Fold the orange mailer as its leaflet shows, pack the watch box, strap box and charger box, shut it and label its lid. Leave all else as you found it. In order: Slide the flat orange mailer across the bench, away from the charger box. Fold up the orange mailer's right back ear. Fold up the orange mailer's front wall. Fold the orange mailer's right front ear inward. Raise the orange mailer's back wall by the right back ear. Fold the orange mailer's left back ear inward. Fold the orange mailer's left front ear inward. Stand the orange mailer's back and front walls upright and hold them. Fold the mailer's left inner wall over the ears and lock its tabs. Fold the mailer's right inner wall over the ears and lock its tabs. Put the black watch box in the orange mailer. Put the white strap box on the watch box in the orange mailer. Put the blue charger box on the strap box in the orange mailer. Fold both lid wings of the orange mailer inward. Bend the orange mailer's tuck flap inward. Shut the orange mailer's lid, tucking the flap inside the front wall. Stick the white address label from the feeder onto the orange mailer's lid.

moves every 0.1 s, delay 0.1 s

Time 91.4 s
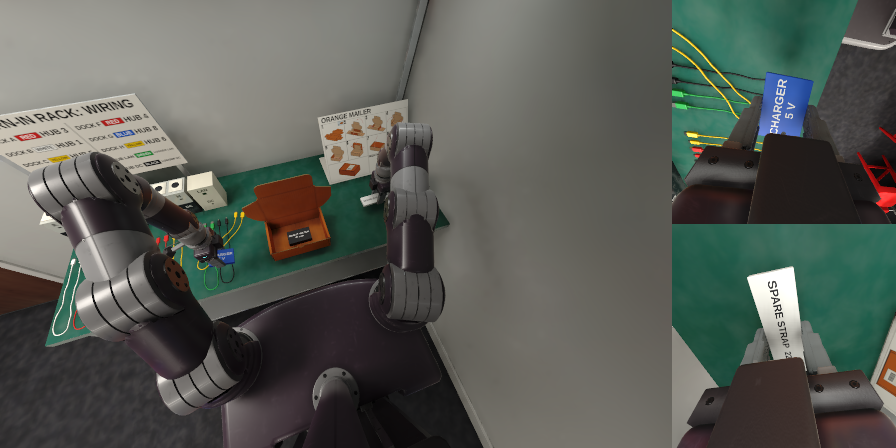C560 R544693396500600501466499594042e542580351 L401685322500600500531500405054e415562299

R471481449499501500500
R463494444
R458499446
R449500455
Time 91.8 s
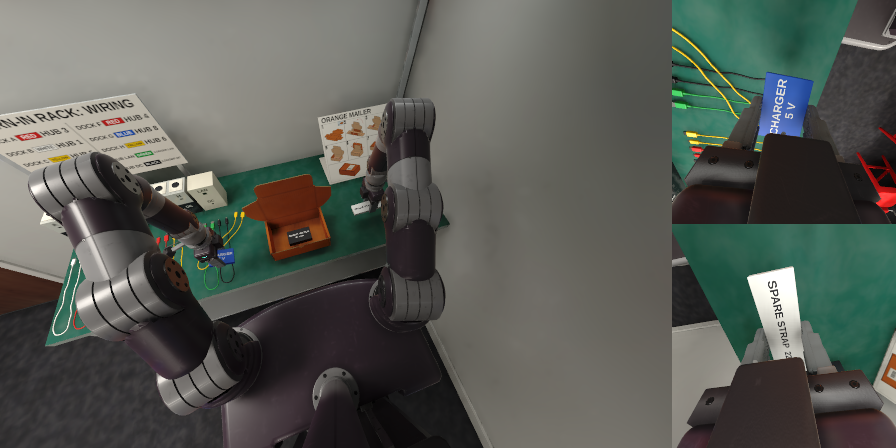C560 R530688374501600501466499594042e532567344 L401685322500600500531500405054e415563299

R442500466499501501500
R437500474
R435500477499501501500
R434499479
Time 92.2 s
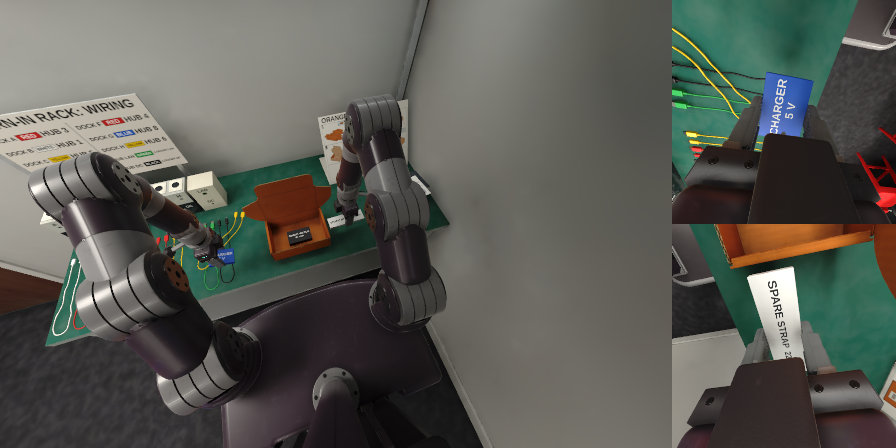C560 R504689362501600500468500595042e513565339 L401685322500600500531500405054e415563299

R433499479
R434499479
R436498480500501502500
R446499483
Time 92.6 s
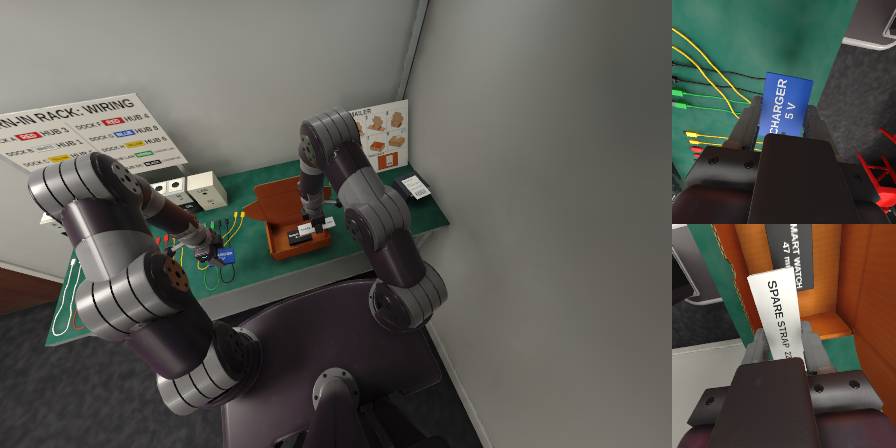C560 R477688354501600501469500595042e495567330 L401685322500600500531500405054e415563299

R459499487
R478499492
R493499496
hold
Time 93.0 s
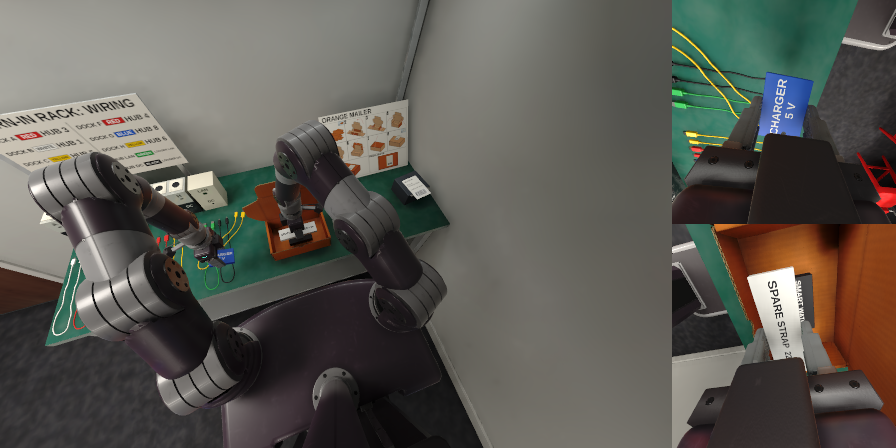C560 R466689350500600500469500595042e489569326 L401685322500600500531500405054e415563299

hold
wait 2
L501499499
L502499498
hold
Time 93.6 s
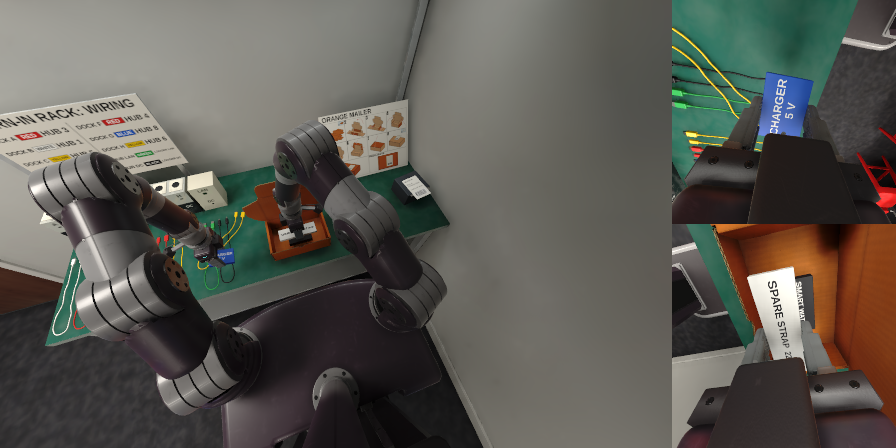C560 R465689350500600500469500595042e489569326 L401685322500600500531500405054e415562299

hold
hold
R499510508
R497522516499501500500
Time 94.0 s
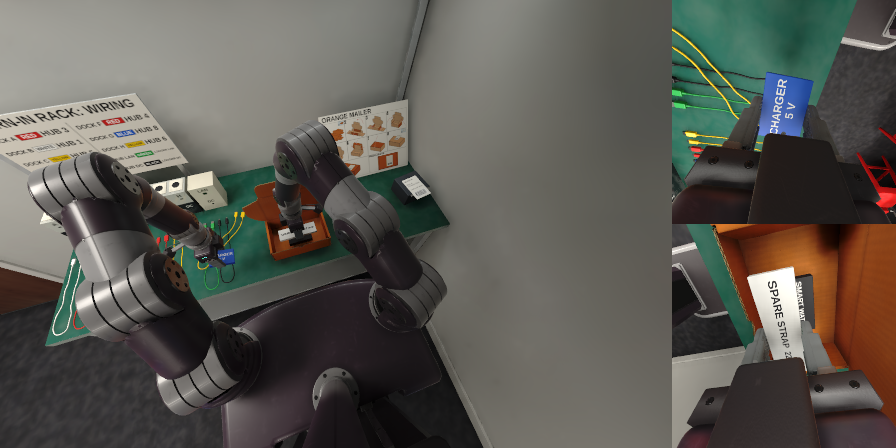C560 R465690352500600500469500595042e489571327 L401685322500600500531500405054e415562300

R497529515
R498530511
R500524505
R501518500
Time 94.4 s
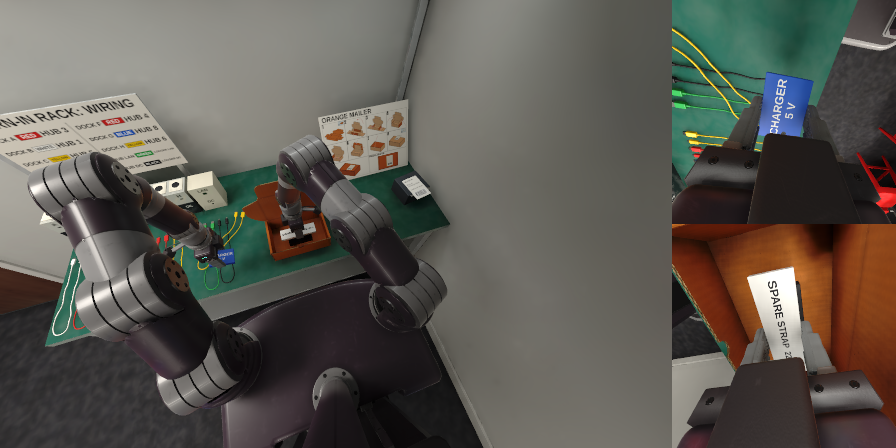C560 R464702356500600499470501595042e487583332 L401685322500600500531500405054e415562299

R501511499
R501507499
R501503500
R501502499500500500520
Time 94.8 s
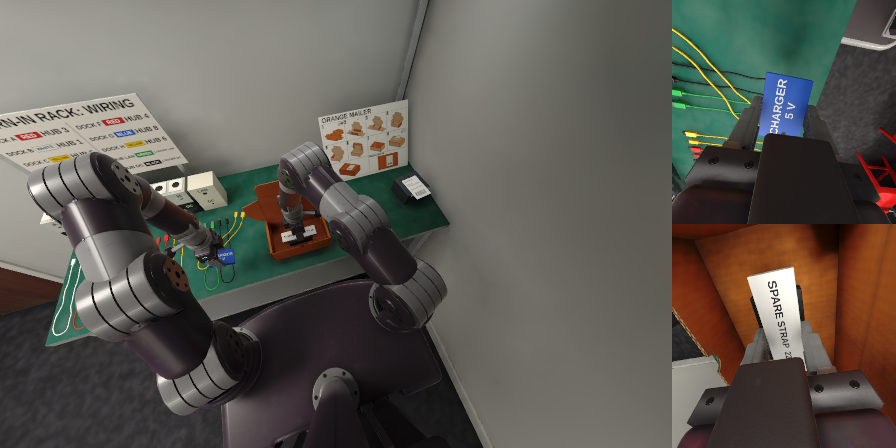C560 R464706356500600499470501595042e486586333 L401685322500600500531500405054e415562299

R501500499
hold
hold
R501496499
R501483499
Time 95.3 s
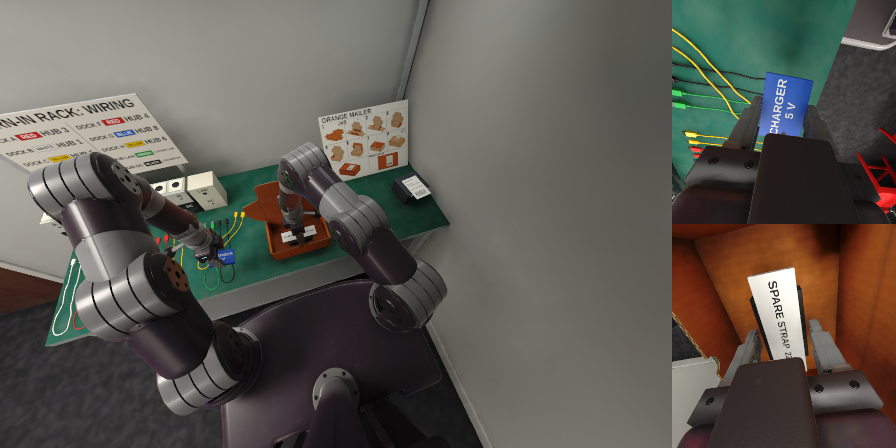C560 R464706356500600499470501595062e486586333 L401685322500600500531500405054e415562299

R503468497 L505499501
R512458490 L528500511501500497500
R523458486 L554501521502500494500
R541472491 L567501527503500493500
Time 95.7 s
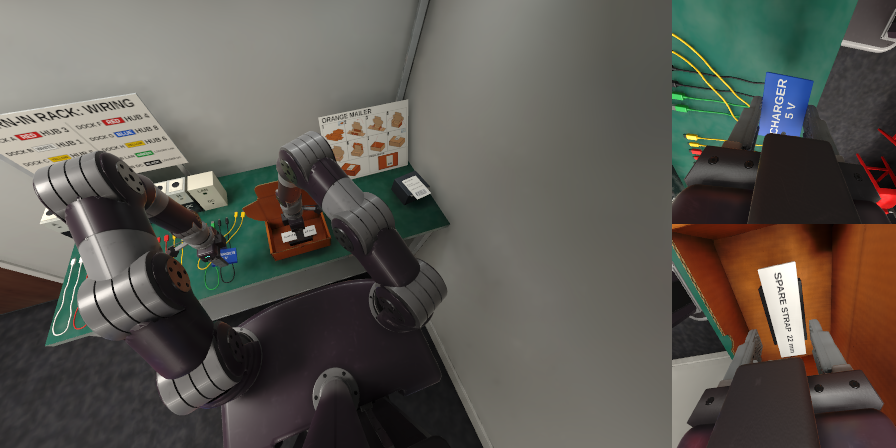C560 R467693354500600500470500595062e491571329 L409685325503600500531500405054e422563303

R556488499 L569501529503500492500
R563498504 L568501529503501491500
R563500506 L567501529503501491500
R563500506 L567500528503500491500
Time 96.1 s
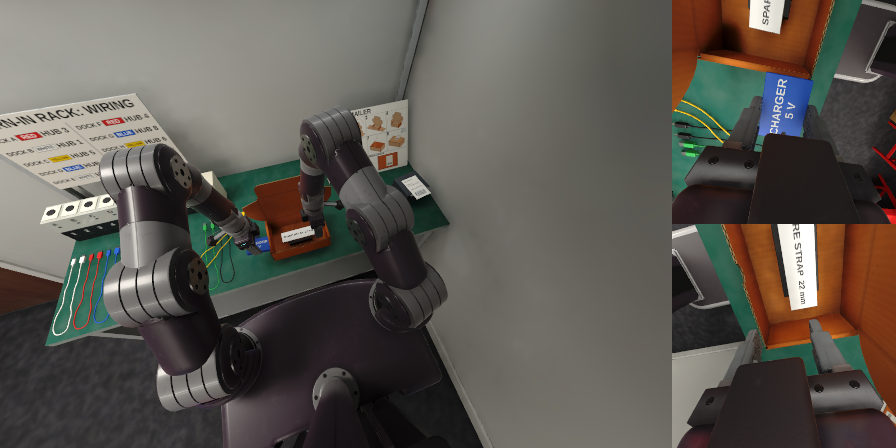C560 R489688354499600499470500595062e505564334 L437687337512599504531500405054e437566309

R563500506 L564500527504500491500
R563501506 L556500523503500492500
R561501505 L543499518502500494500
R551500504 L524498510
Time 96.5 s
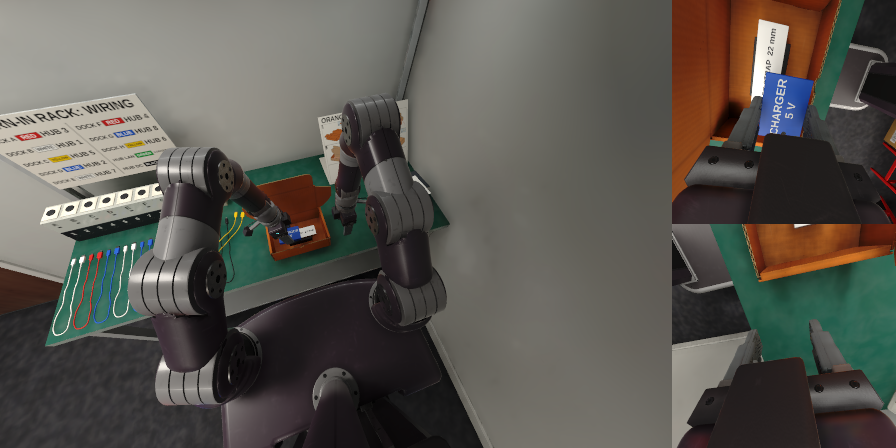C560 R515688357499600499470500595062e523563339 L461687348522597507531500405054e449570312

R537500502 L508499503501500498500
R520499500
hold
hold
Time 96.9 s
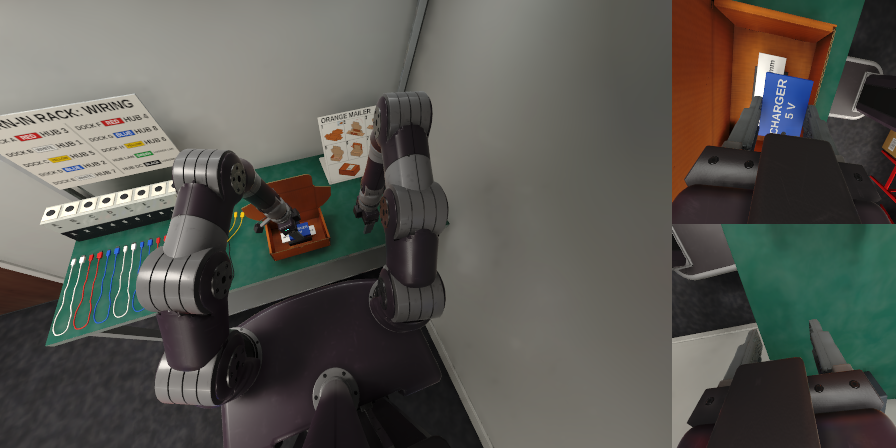C560 R528688358499600499470501595062e531563340 L465687350524597508531500405054e450570312

hold
hold
hold
R499499499
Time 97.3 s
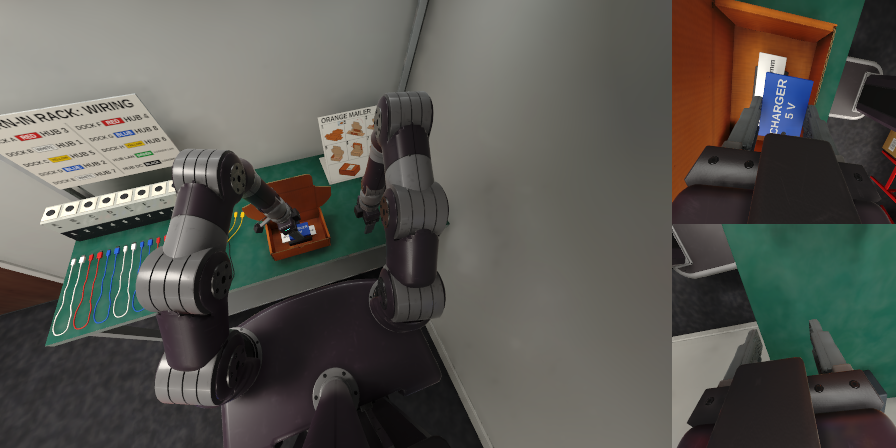C560 R528688358500600499470501595062e531563340 L465687350524597508531500405054e450570312

L498499498
hold
L499499499
hold
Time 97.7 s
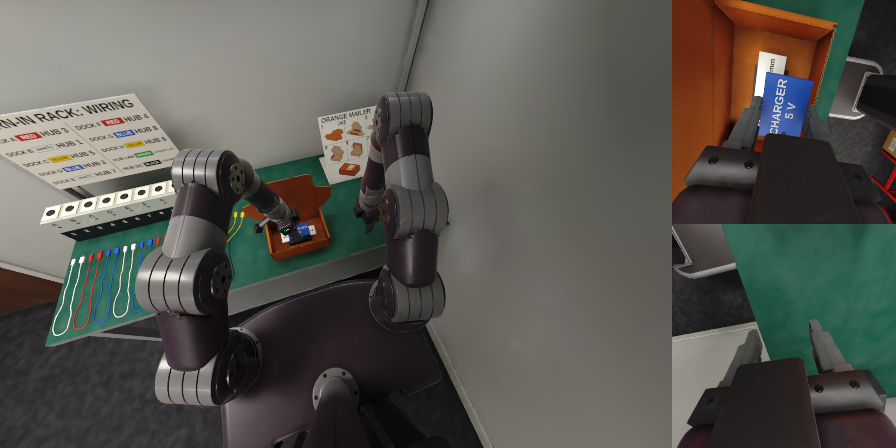C560 R528688358500600499470501595062e531563340 L465687350524597508531500405054e450570312

hold
R485488516500499502491 L495519510
R471476532499499505483 L492536520
R464471540497500506500 L493534516
R463471541497500506492 L496522506
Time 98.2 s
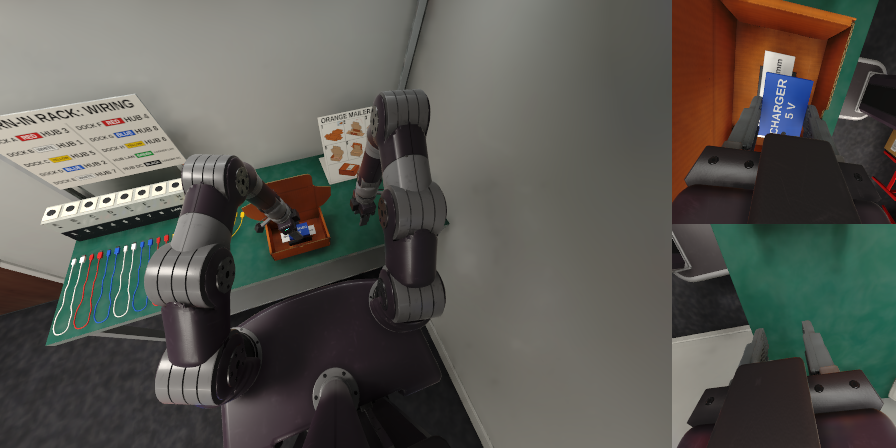C560 R521682367496600498469501595045e527561339 L463697355525597507531499405054e448581318

R464470539498500507500 L499511500
R466470537498500507495 L501506498
R472476531499500506500 L501503498
R480484522499499504500 L500502499500500500519
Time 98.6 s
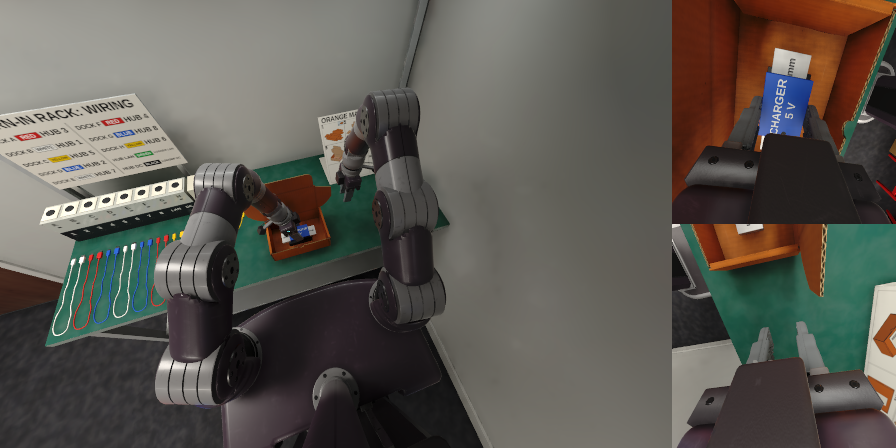C560 R506670384487599494469502595032e523563340 L463702356525597508531500405054e448585319

R489491512 L499502499500500500500
hold
hold
L500495498
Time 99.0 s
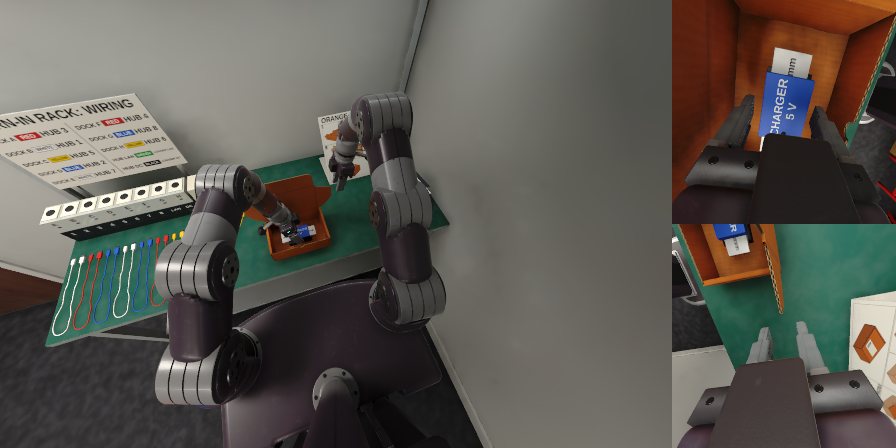C560 R502668388485599493468502595032e523564341 L463703356525597508531500405073e448585318

L501482496
R499499499 L499468493500500500494
L489461485
L476461478499500501483
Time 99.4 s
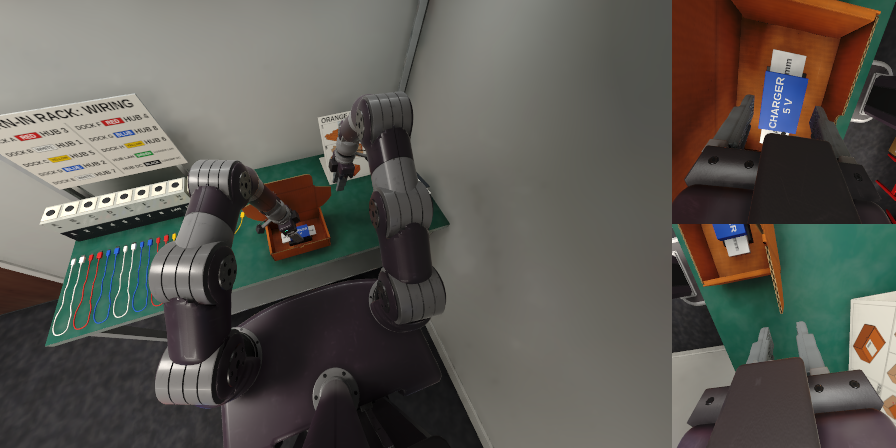C560 R502668388485599493468502595032e522564341 L462694354525597508531500405067e447574314

L459468477498500502500
Re499501501 L446478482498500503490e469478489
L439483485498500503500
L439485486497500503487
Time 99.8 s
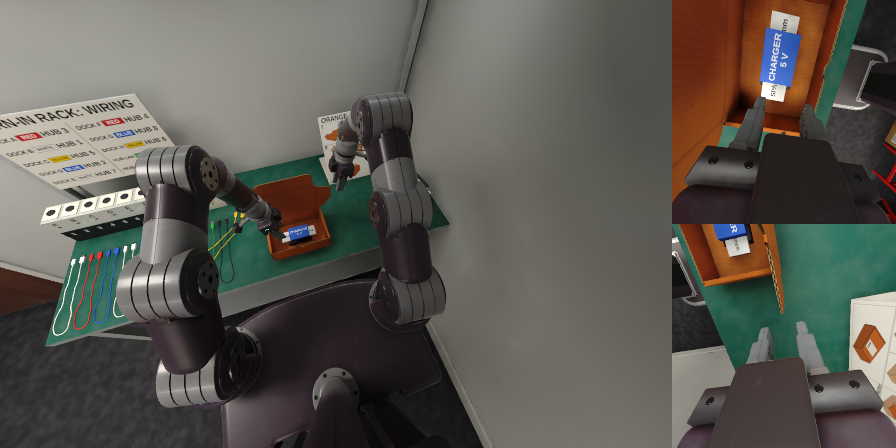C560 R502668389485599493468502595032e522565342 L444682346522597507531500405046e435564308

L439483489497500504500
L441481496498500504500
L453479516498500503500
L467478535
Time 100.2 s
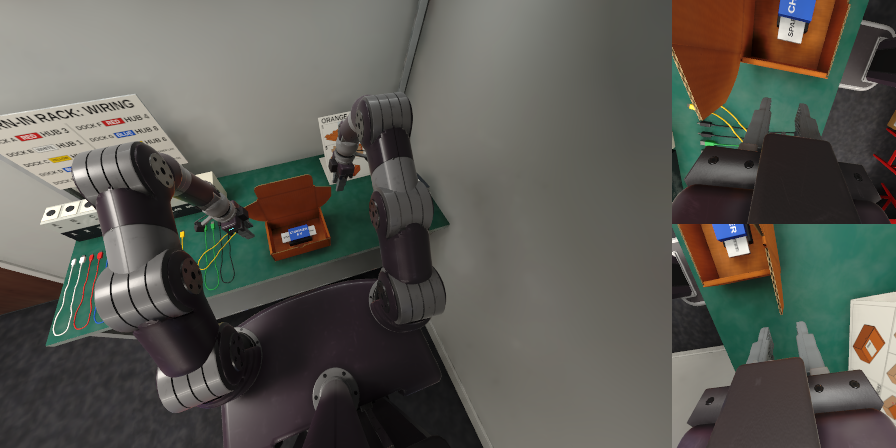C560 R502668389485599493468501595032e523565341 L420674344519598505531499405033e424562304

L480482539
L490488531
L496493516
hold
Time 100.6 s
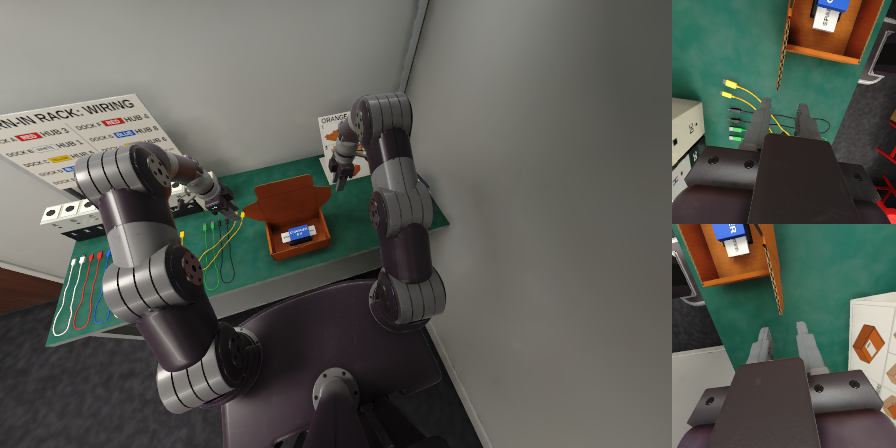C560 R502668388485599493468502595032e523564341 L412668358518598503531497405033e422566307

L500499499
hold
R499500499 L502500500
R491502497500501501500 L510502503
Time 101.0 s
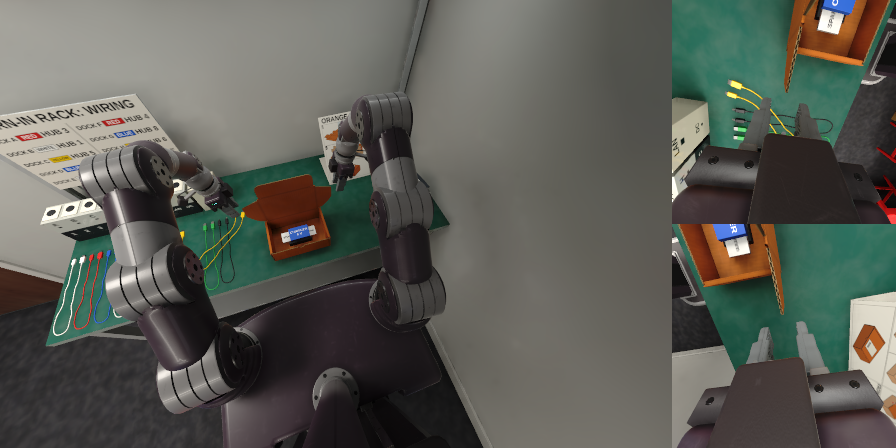C560 R502668388485599493468501595032e523565341 L412668359517598504531498405033e422566308

R482505493 L519505505
R478506492 L523506506501500501500
R478506492500500501468 L522505506501500501467
R486503495 L513502504
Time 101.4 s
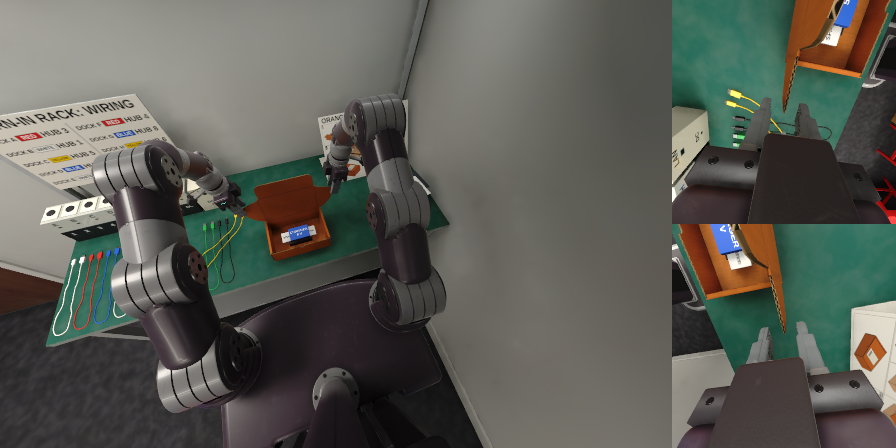C560 R494670386484599493469501595032e518566341 L419670362516599504531499405033e427567310

L505501501
R500499499500500500500
R500499498500502500500 L501500498500498499500
R500500495500510500500 L503500496500490499500
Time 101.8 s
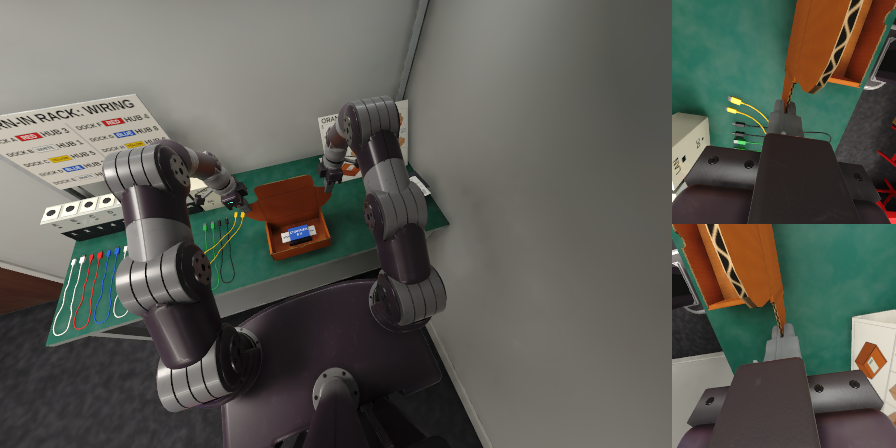C560 R492671385484598493470501595002e517566341 L421671363516599504531499405002e428568310

R501500492500520500500 L505501492500480500500
R500500486500532500500 L508501489501468500500
R498501483500542500500 L511501487500458500500
R495500481499549499500 L516501487500451499500
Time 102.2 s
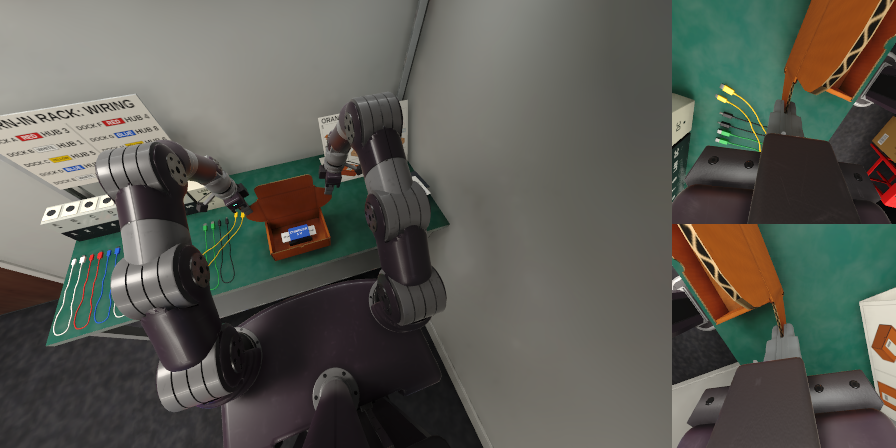C560 R493671382482598501506500600002e517561337 L423671360513599511563500423002e430562307

R491500481498552499500 L518501489500448499500
R488500482499552500500 L520501492499448499500
R486500485499550501500 L521501496499450499500
R485500489499547501500 L520501499500454499500
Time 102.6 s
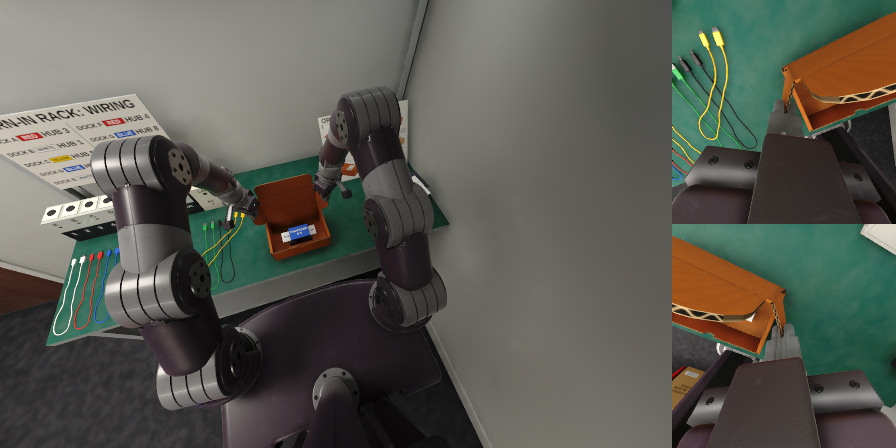C560 R489671375489599512574500568002e511556331 L430671356501599516599501489002e438558305

R486500492499542500500 L518501502500459499500
R490500495500530500500 L513501502500471499500
R494500497500517501500 L507501501500484499500
R498500499500507501500 L504501500500493499500
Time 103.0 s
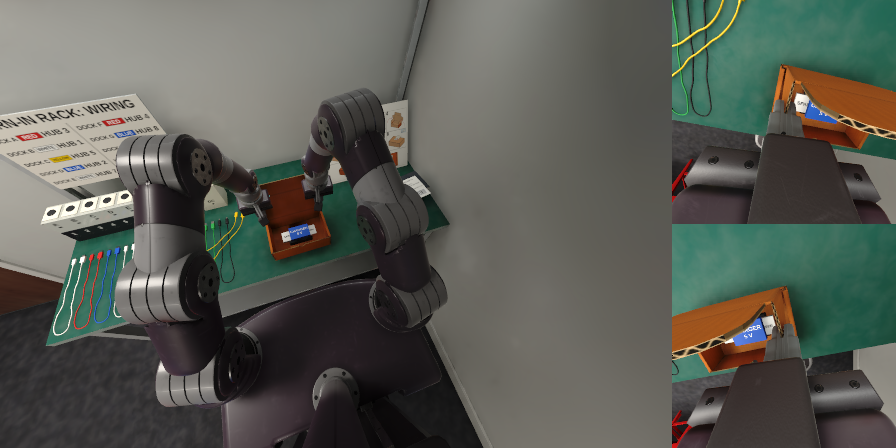C560 R484671372497599516598500521002e506557328 L436671357493599515591501541002e444558306

R501500499500502500521 L502501499499497500521
hold
hold
hold
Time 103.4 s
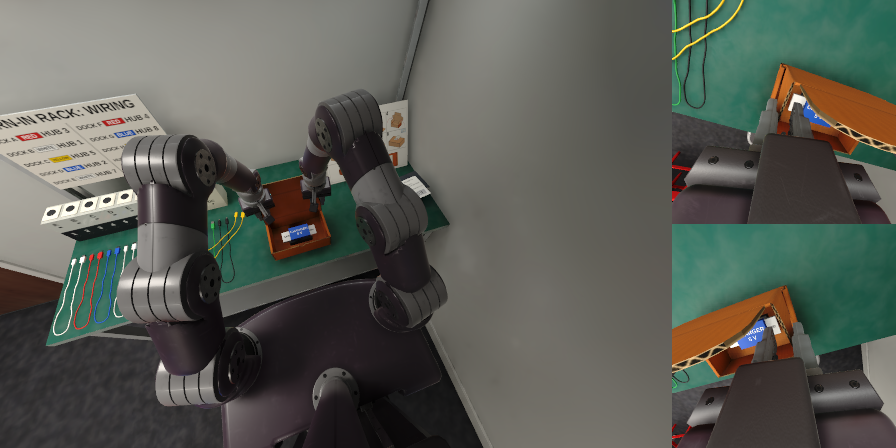C560 R484671371497599516598500518023e506557328 L437671356492599514590501544023e444558306

R499498499500500500503 L500498499501501499503
R502489498500495500500 L499490497501506499500
R505479497500488500503 L496479494500511500508
R511473499500476501500 L489472495500517499500
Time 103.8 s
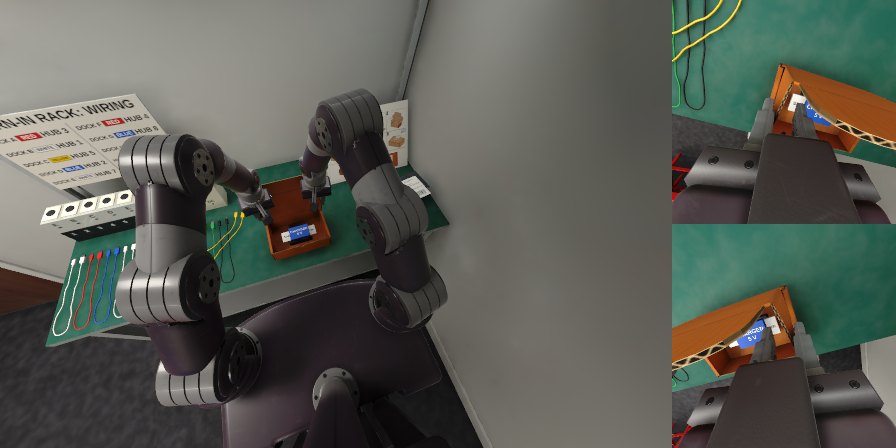C560 R484668371496599515597500523030e508554325 L436669356494599515592500539035e443555303

R515472502500465500500 L481470499500519498511
R513477506501459497500 L472479508500503493500
R508483509503458494505 L466490518500483487511
R504487511505458493500 L461498524500472485500
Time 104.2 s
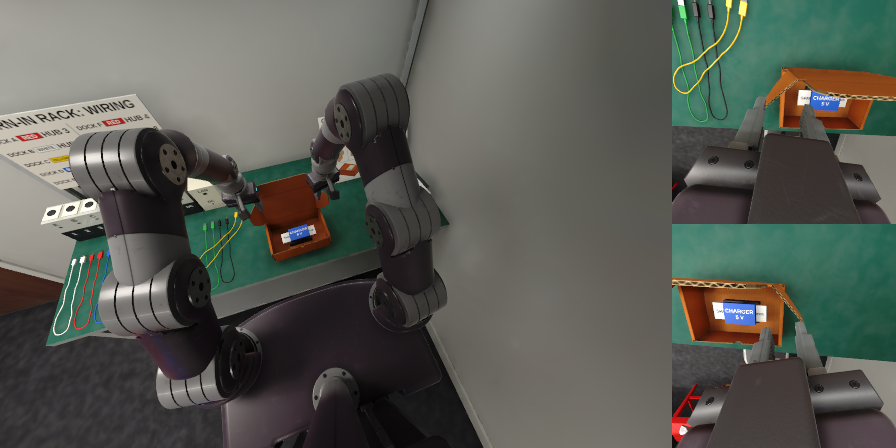C560 R489658374491599513573498568035e514549324 L426658358503599516595492529056e433554301

R502488511506459492500 L460499525501471486500
R502488510507459491500 L473499516501481490500
R502488510507459491505 L490498505
R501490509507459492500
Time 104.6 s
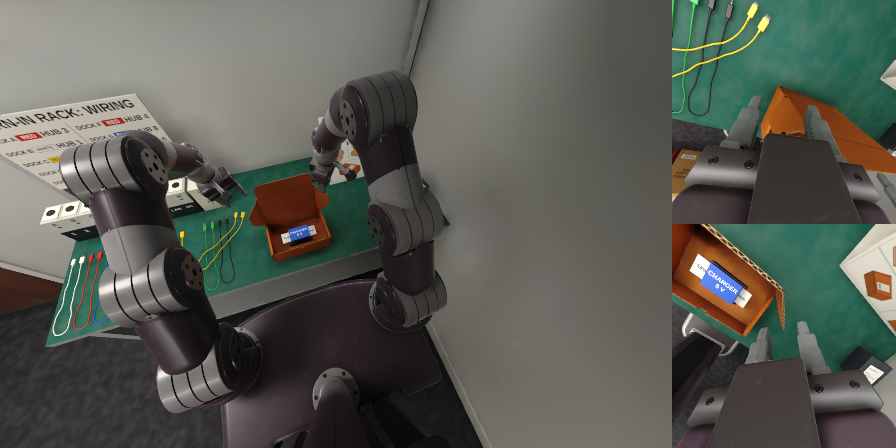C560 R490653378493598517519485597040e516547322 L414659366515597519578477558057e426559303

R497491508507461492500
R477494505505473494500
R455496501502488497500
R449499495
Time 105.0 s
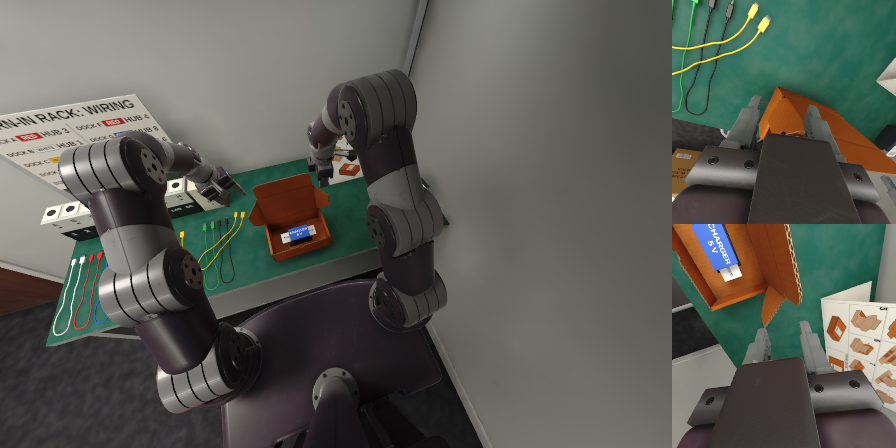C560 R483650381493597521471478593040e510549322 L413658366514597520578477558057e425559304

R457500490
R476500491
hold
hold
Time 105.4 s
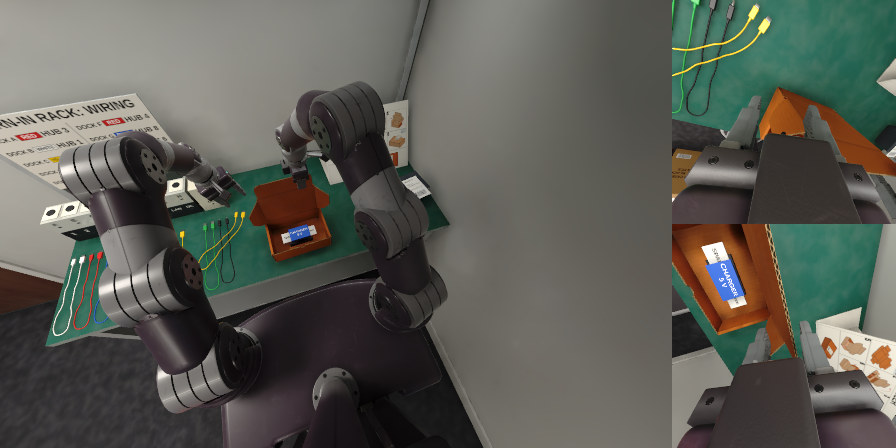C560 R469650379494597522470478593040e506551321 L414658366514597520578477558057e426559304

hold
hold
R500499499
R500499497500499500487
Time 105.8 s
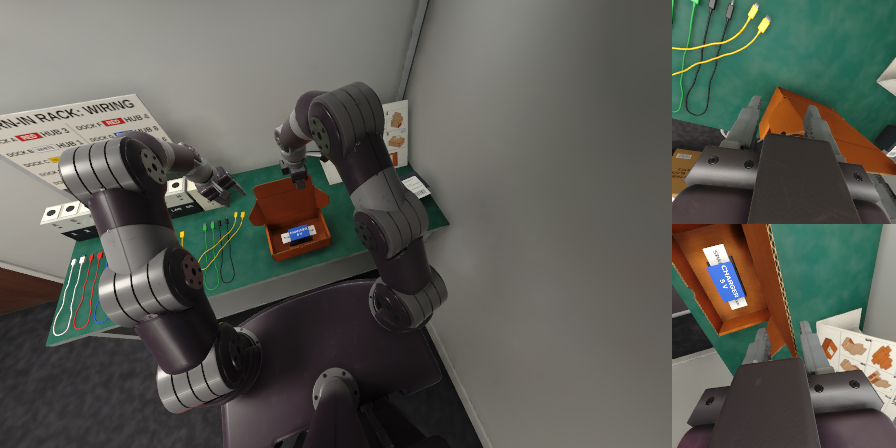C560 R469650379493597521470478593040e505551321 L414658366514597520578477558057e425559304

R502499493499497500500
R503500491498497500468
hold
hold
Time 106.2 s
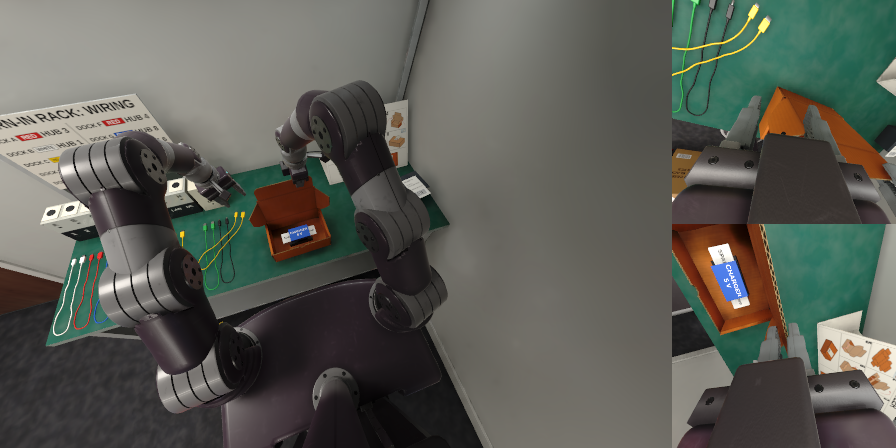C560 R469650376493598520467479592002e506550321 L414658366514597520578477558057e425559304

hold
R501502499503500501500
R502503498508500503500
R502504497512500504500
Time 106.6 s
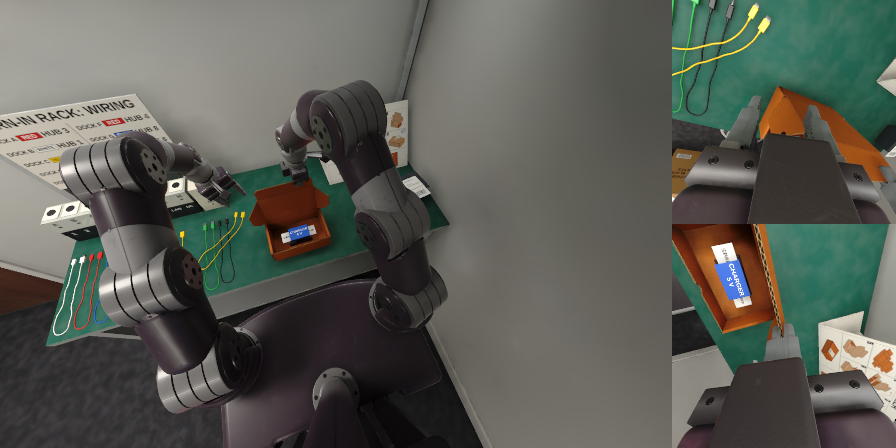C560 R469650376492597522467476591002e506549319 L414658366514597520578477558057e425559304

R503505496514500504500
R503505497514500504500
R502505497513500504500
R501505497512500504500
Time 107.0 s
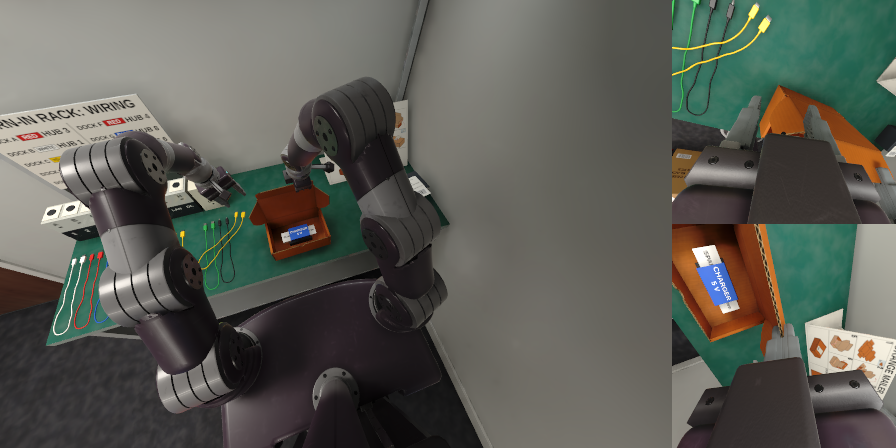C560 R470651375485590541470456585002e508547314 L414658367514597520578477558057e425559304

R501506495512500504500e508516482 Le500499500
R501506495512500504500e512521479 Le500498501
R501506495512500504500e514525478 Le500498501
R501506495513500505500e515529476 Le500499502
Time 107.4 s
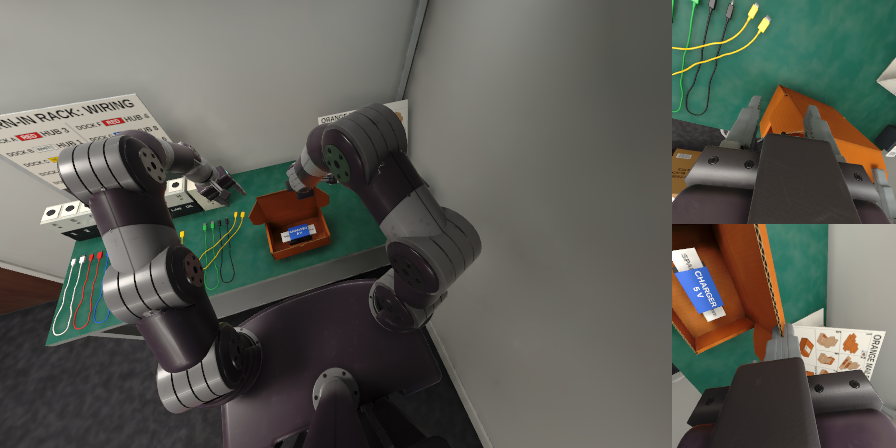C560 R470652374480580557473440575002e513554305 L414658367514597520578477558057e425558305

R502507495518500506500e515534475 Le500500502
R502508495521500507500e508531483 Le501500501
R502510495525500508500e496529495 Le500500500
R501511495528500510500e482532508
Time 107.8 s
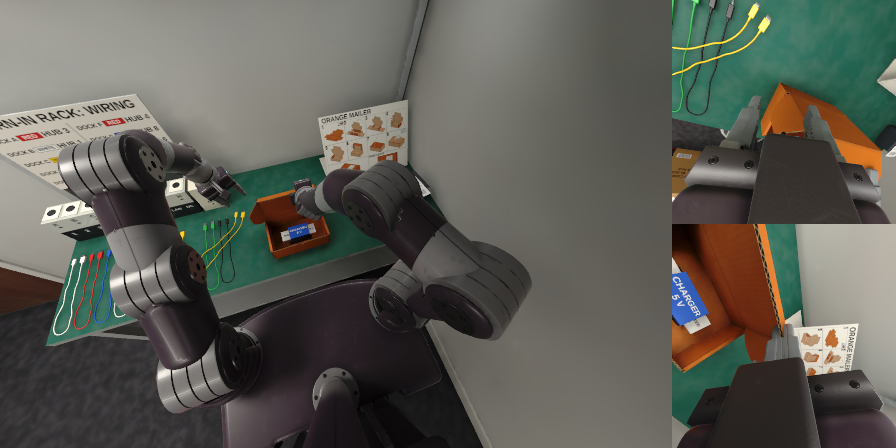C560 R471655372473558577480419555002e517568297 L414658367514597520578477558057e425559305

R500512494521500508500e479526512
R500512494505499503510e487511508
R501515494491499497509e494496506 Le501499501
R502520493484500494520e495487507 Le499500500
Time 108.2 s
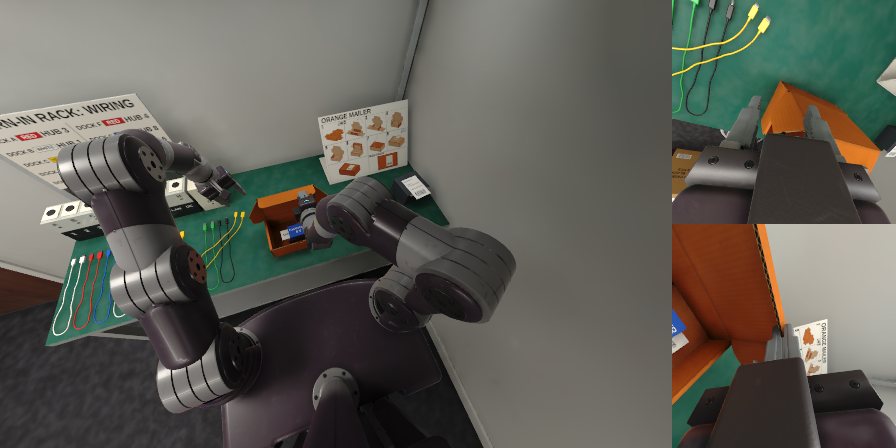C560 R472659370468537587488407535014e511574300 L414658367514597520578477558057e425559305

R502519493481500494500e496485508 Le499501500
R502516494480500494523
R502513494482499494500
R502511495484499494507
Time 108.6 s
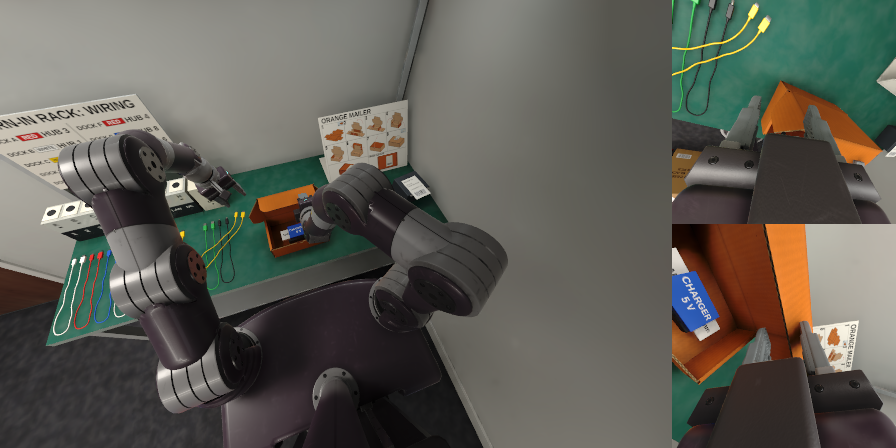C560 R473665367473560575480420557041e510568302 L414658367514597520578477558057e425559305

R501508496488500496500
hold
R504495500494500498500
R510484502490500496500
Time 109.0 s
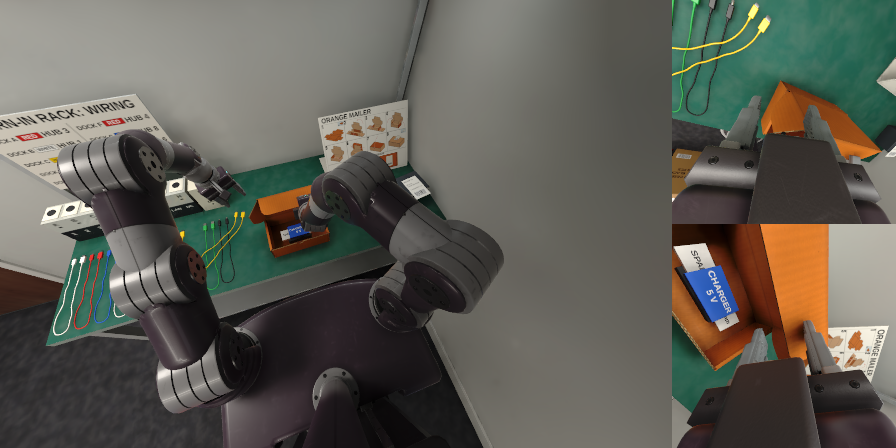C560 R473668366476571566476429567048e511564304 L414658367514597520578477558057e425559305

R514475503486500494500
R515473503485500494500
R521479506486500496500
R530488511490501497500
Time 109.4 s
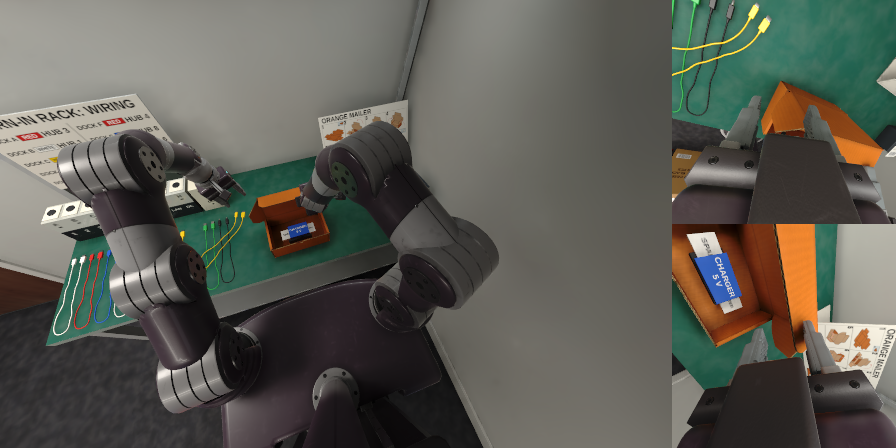C560 R478657367481584551471445579048e514549308 L414658367514597520578477558057e425559305

R537493515492501497500
R533496513493501497500
R519498506
R507500501499500499500e501500504
